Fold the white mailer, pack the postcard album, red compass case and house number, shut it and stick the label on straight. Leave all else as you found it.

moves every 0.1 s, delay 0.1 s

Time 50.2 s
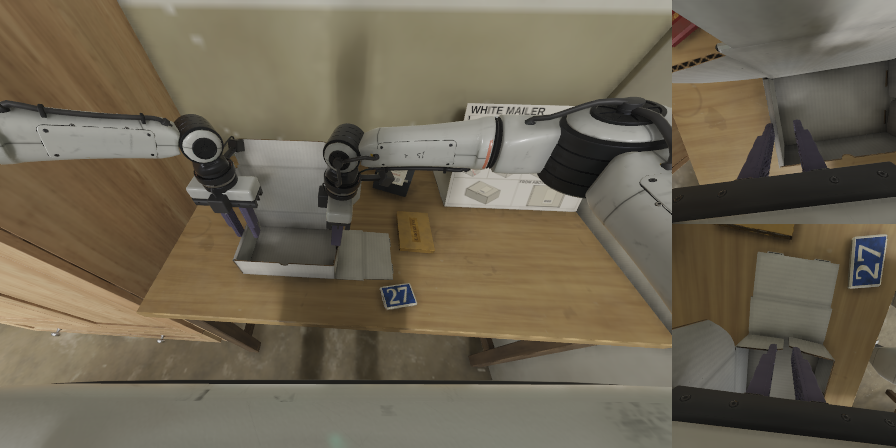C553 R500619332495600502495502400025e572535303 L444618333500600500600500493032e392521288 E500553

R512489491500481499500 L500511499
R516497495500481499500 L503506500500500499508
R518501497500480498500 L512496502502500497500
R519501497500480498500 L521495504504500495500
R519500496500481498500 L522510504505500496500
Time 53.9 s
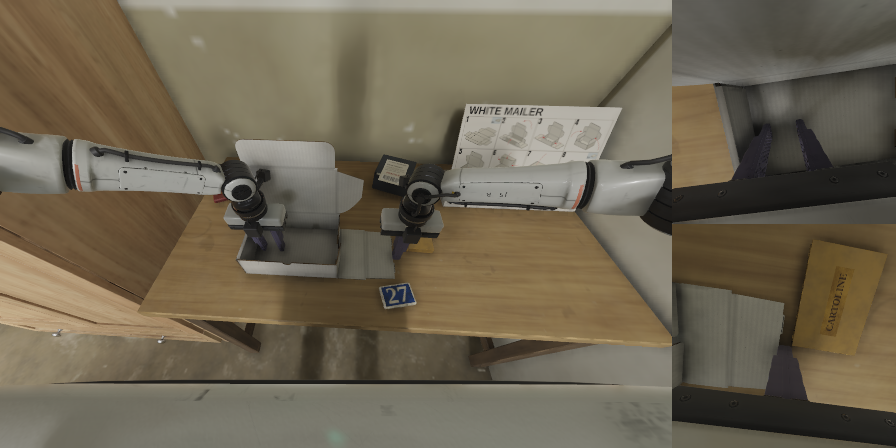C552 R542639329501600500600499494000e600542293 L455638336503600507600498494040e400532295 E500553

R491502502
R490495502
R490488502
R487481502
R484479502
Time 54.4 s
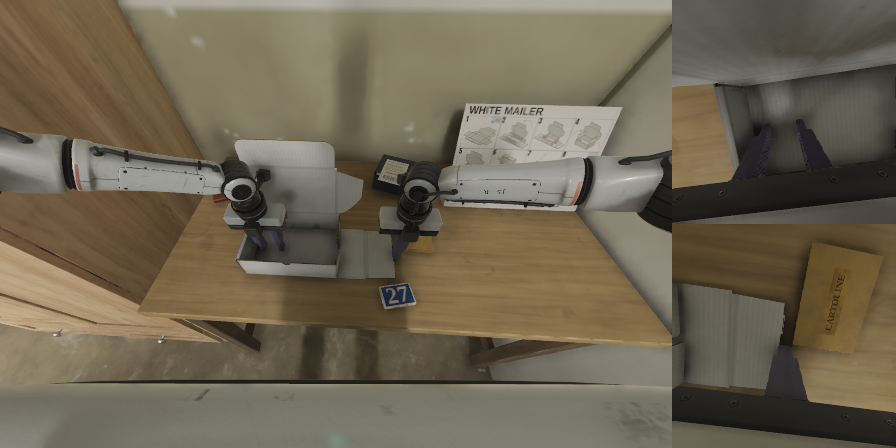C552 R541636329502600500600498494000e599541294 L454638335502600507600498494040e399532295 E500553

R481480503
R480484503
R494499502
R511517501
R516531501
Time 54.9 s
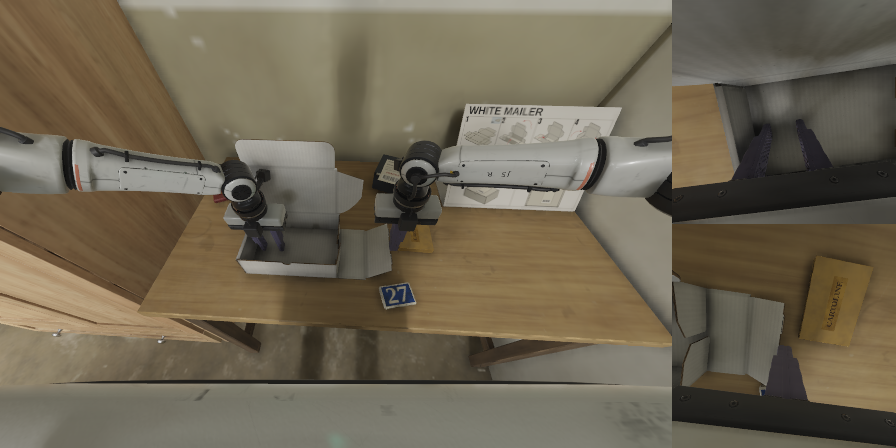C552 R538628329502600500600498494000e599537295 L455638336503600507600498494040e400532295 E500553

R511532501
R502521501
R494508502e494499504
R489503503e491498506
R487502502500500501500
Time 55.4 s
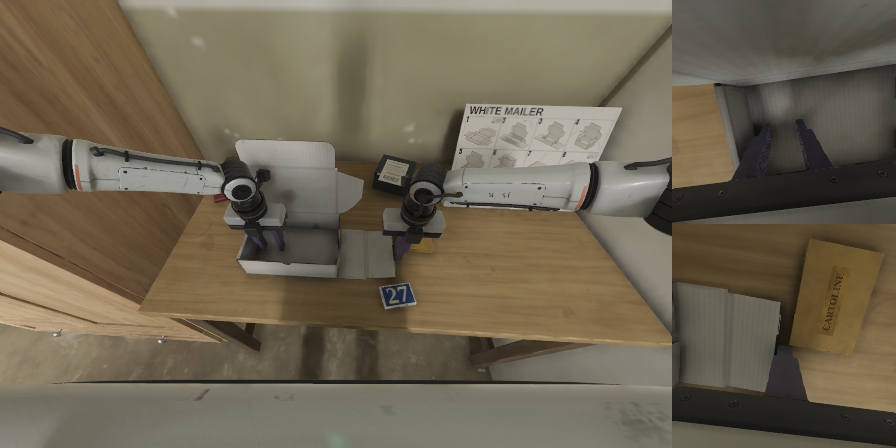C552 R543639329500600500600500494000e600541293 L455638336503600507600498494040e400532295 E500553

R489496502500500506500
R490490502500500511500
R489485502501500515500
R488485502501500517500
R485487502501500517500
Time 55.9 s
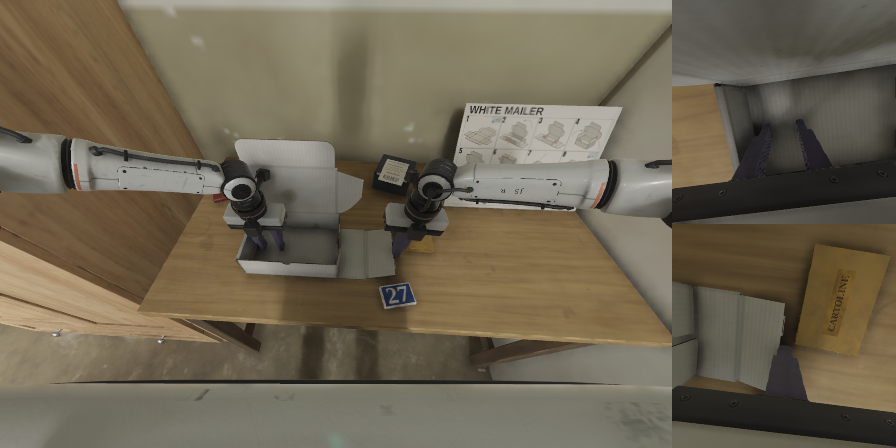C552 R540635329489599501599511494000e605541290 L455637336502600507600498494040e400532295 E500553

R483489502501500517500
R479494502501500517500
R476498502500500514500
R474493503
R472483504500500500500
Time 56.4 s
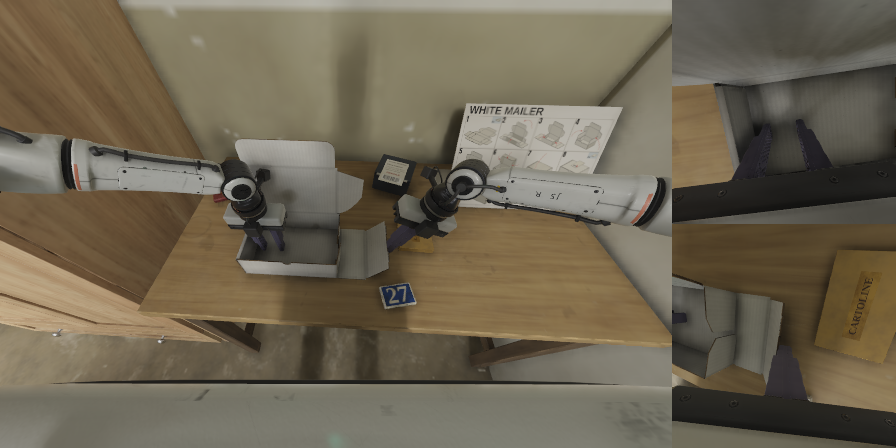C552 R532629329461592502592539495000e613544282 L455637336503600507600498494040e400532295 E500553

R473476503500500496500
R476474502500500496524
R480476502499500497500
R483479502499500498540
R483483502500500499540
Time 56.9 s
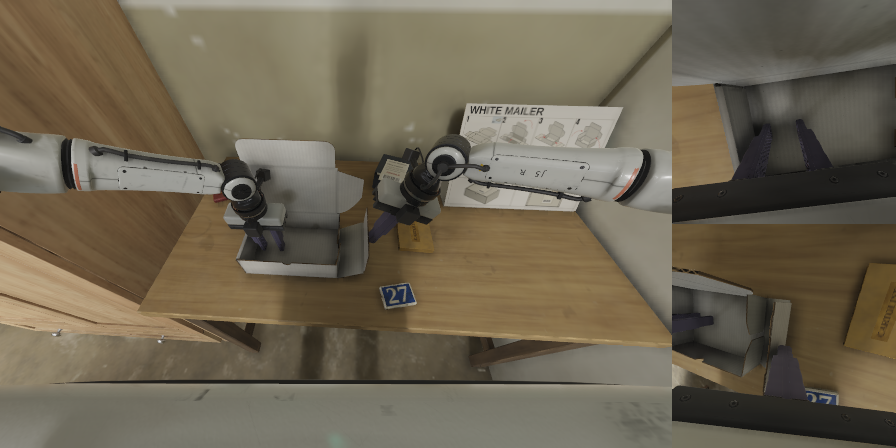C552 R521618330465594502593535495001e606539289 L455637336503600507600498494040e400532295 E500553

R482488502500500500540e489490508
R481494503500500501527
R480499503
R479503503499500502500
R477506503499500503500
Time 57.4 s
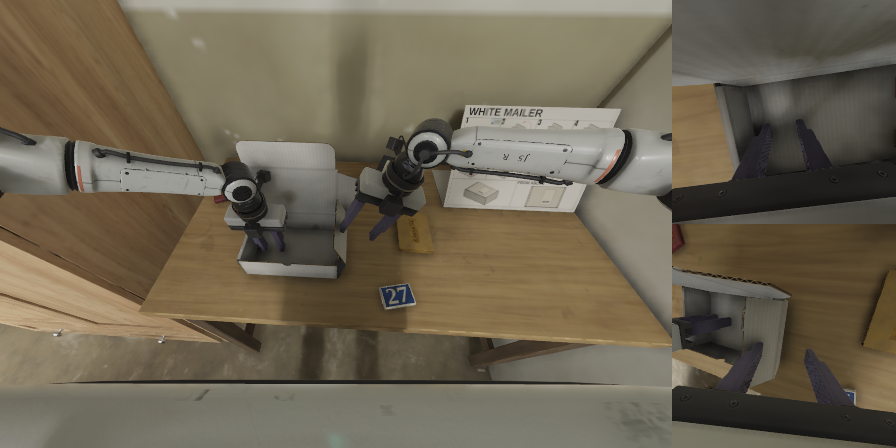C552 R511613330465594503593535495068e600536294 L455638336503600507600498494040e400532295 E500553

R476511503
R477516503500500500493
R481520503500500497500
R484520503499500494485
R488521503499500489500
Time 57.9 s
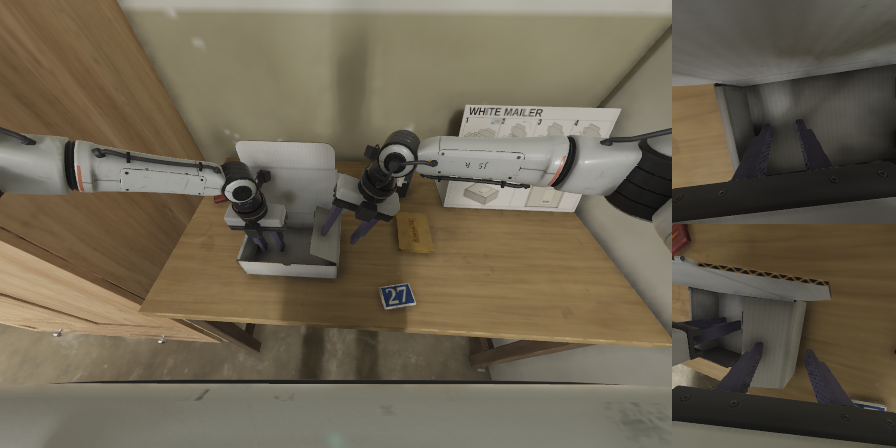C552 R500618331464593503593536494068e590540298 L455638336503600507600498494040e400532295 E500553

R493520502499499486500
R498513502499500490500
hold
hold
hold
